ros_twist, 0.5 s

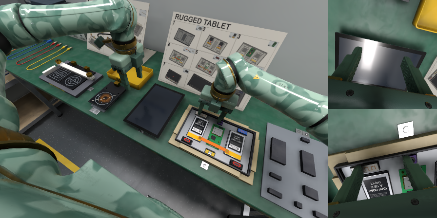R 519 23 835, 0 0 -100, 1 -100 0, 66. L 455 320 933, 0 0 -100, 100 1 0, 66. Base. Camera 175 36 1264, 53 29 -80, 49 -87 0

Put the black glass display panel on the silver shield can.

right_twist: {linear: {x: -0.028, y: 0.058, z: 0.068}, angular: {x: 0.00, y: -0.04, z: 0.73}}
right_gripper: {position: 0.066}
left_twist: {linear: {x: 0.000, y: -0.001, z: -0.032}, angular: {x: -0.07, y: 0.00, z: 0.00}}
left_gripper: {position: 0.066}
cmd_vel: {linear: {x: 0.000, y: 0.000}, angular: {z: 0.000}}
